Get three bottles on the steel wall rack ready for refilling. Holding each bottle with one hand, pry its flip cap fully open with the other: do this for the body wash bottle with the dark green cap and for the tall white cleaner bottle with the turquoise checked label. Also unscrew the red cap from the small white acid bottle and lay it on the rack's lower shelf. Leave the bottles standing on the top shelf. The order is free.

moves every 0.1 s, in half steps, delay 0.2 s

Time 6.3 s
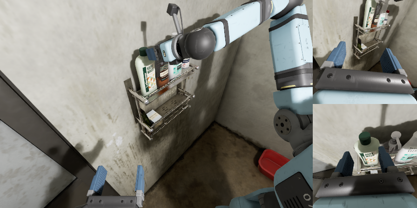C544 R493555375435534568572500569060e606532400 L471587285502500600600500498082e506593146

L501500503
hold
hold
R499500502
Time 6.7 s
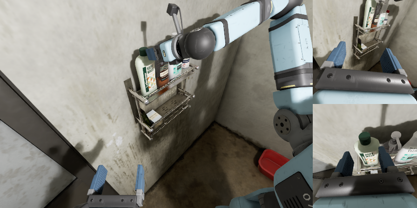C544 R493555375435534568572500569060e606532400 L471587286502500600600500498082e506593146

R494502508
R486506517
R474512528500498500500
R465514539500496500500
R462512542
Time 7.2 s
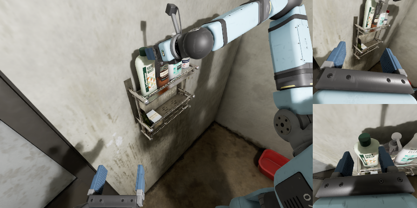C544 R490557378435534568572500570060e604533401 L471587285502500600600500498082e506593146

R463510541500498500500
R468508534
R473504526
R482502517
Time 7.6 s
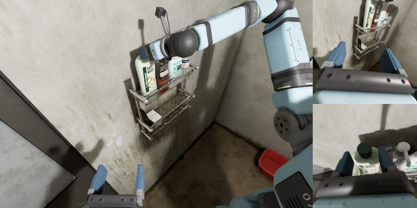C544 R483559387434535566571500571060e601536403 L471587286502500600600500498082e506593146

R489502512
hold
R499500502
R500498500500498500460
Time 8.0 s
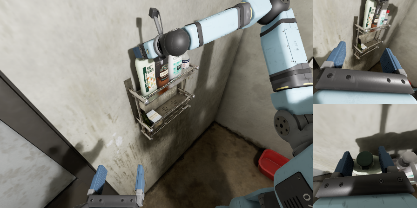C544 R479560390434535566571500571060e600537404 L471587286502500600600500498082e506593146

R499498497500498500460
R501500498500500500460
R500500500
R500500500500500500461
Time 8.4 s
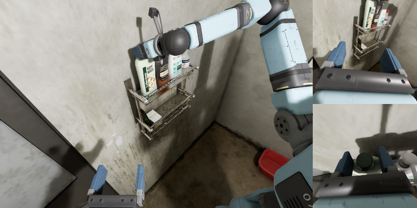C544 R479559390433535566570500571039e600537404 L471587286502500600600500498082e506593146

hold
hold
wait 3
R500488500
R500474500
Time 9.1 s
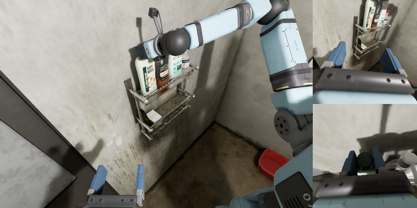C544 R479559390433535566570500571037e600537404 L471587285502500600600500498082e506593146

R501450498
R507434493e508486488
R519434479
R530446465
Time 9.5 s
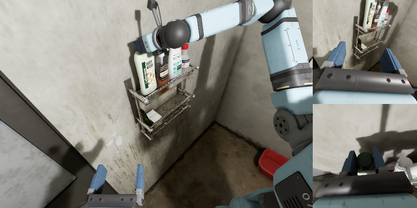C544 R480549389433535566570500571037e601534402 L471587286502500600600500498082e506593146

R544466448501500503500 L501500498
R548484431501496503500
R533502418502488501500
R508516412502482501500
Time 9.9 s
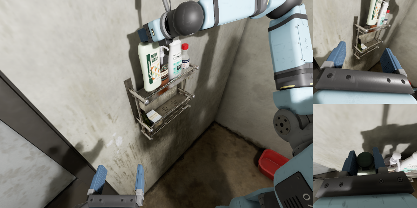C544 R489542377431535564568500573037e606530398 L471587286502500600600500498082e506594146

R485526411502476501500
R467534409501470498500e460498495
R461538407501468498500e440516508
R460540404500466500500e437514504
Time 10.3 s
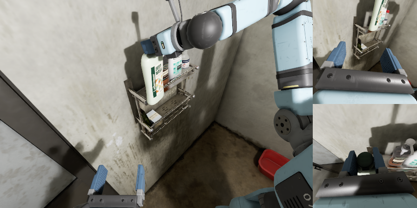C544 R486548359422534552555500583037e602528396 L471587285502500600600500498082e506593146

R461540400500464500500e443500489
R462538398502464501500e436504489
R463538396503466499500e428514493
R464538399501466498500e428514489 L500500500
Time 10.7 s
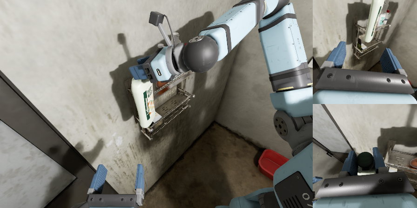C544 R478556337411533530532501595037e588530395 L471587286502500600600500498082e506593146

R464536406501466498500e428524493 L500500514
R469532417500470500500e435522490 L500500529
R478524442500478500500e456510487 L501500549
R488514463500486500500 L506500564
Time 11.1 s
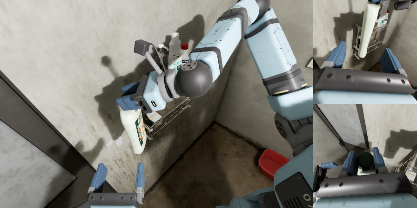C544 R469565315406534507507500600037e572534392 L470587290502500600600500498082e505593149

R498506482 L505500575
R501502496500498500500 L505498580
L504498570
L503500553
